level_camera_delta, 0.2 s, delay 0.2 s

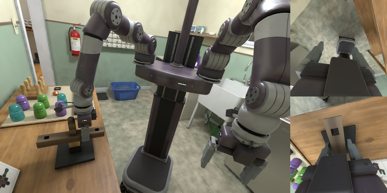R -201 452 454, -1 100 0, 41 0 -91, 55. L 267 312 237, 0 100 0, -93 0 36, 94. Base. Camera 1351, 7 45 89, 99 -15 0

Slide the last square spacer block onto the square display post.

R501455500 L500500500500500500500
